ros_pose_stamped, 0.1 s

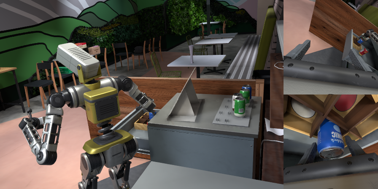R 333 -624 98, -9 -45 -89, 98 -19 0, 79. L 337 231 321, 60 -73 -33, -69 -68 25, 110. Base. Camera -1348 548 950, 80 -51 -31, -56 -82 -10
right_pose: {position: {x: 0.3332, y: -0.6243, z: 0.0983}, orientation: {x: 0.749, y: 0.619, z: -0.181, w: 0.149}}
right_gripper: {position: 0.0785}
left_pose: {position: {x: 0.3367, y: 0.2306, z: 0.3214}, orientation: {x: 0.776, y: -0.246, z: 0.487, w: 0.316}}
left_gripper: {position: 0.1100}
base: {forward: 0.0000, left: 0.0000, turn_left: 0.000}

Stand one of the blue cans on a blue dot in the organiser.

right_pose: {position: {x: 0.3327, y: -0.6237, z: 0.0969}, orientation: {x: 0.749, y: 0.620, z: -0.181, w: 0.148}}
right_gripper: {position: 0.0774}
